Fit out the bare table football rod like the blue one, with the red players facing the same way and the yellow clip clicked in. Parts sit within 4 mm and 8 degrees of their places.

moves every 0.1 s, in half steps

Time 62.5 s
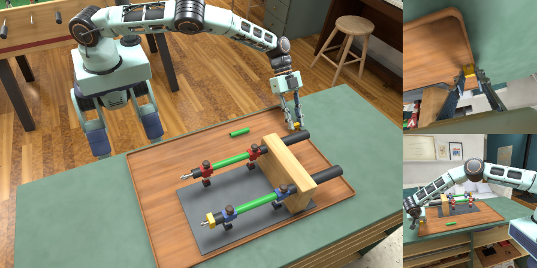C549 R584689430526573437593498537028e488600458

hold
hold
hold
R498486501
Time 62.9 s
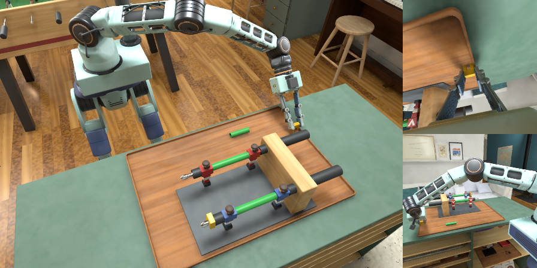C549 R584689430526573437593498537027e488600458

R493472503500498500500
R477458503503488501490
R455452501504480505500
R430452492505472507500
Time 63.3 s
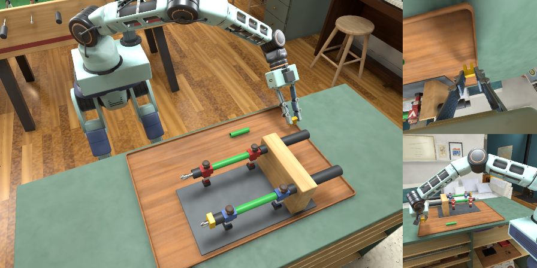C549 R580682430530573439590498543027e483587452

R410460484505468507500
R398466476505466507500
R397472474505466507500
R399476469503468507500e405420461
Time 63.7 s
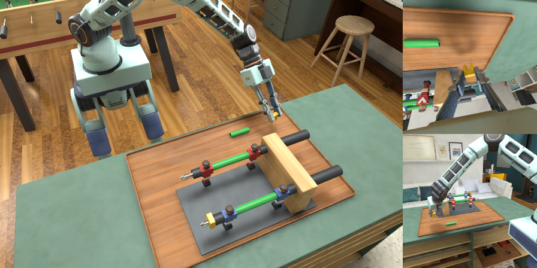C549 R558673426543576451575500566027e464563442

R399476463502470506500e403428468
R404478459502470506500
R404478454501470504500
R407476451501472504500
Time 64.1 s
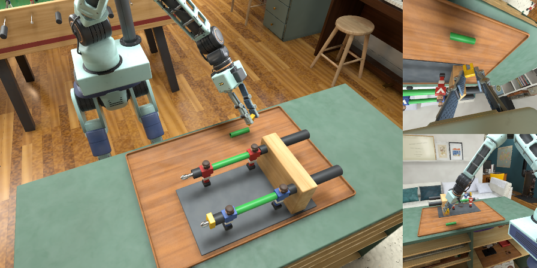C549 R539668419550577461560502580027e442549437

R407474447501472504500
R412474443503472501500
R414474442503472501500
R417474438501472502500
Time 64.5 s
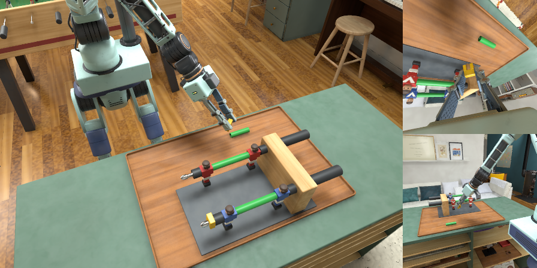C549 R519663407556578473541502591027e421540436

R420472435500472500500
R424472429502470499500
R429472425501468497500e426508478
R435472423501468497500e443514476
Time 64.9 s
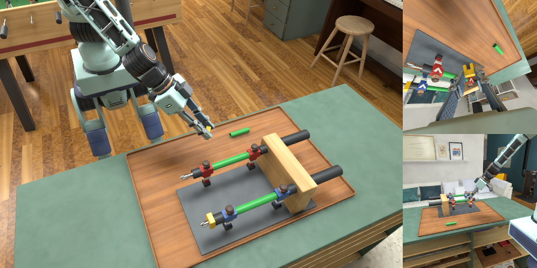C549 R501656392560579487519502598027e402541432

R439470419501466497500e452524467
R447474416502464495500e462534455
R459480419502464495500e472544442
R469486422502464495500e481556432
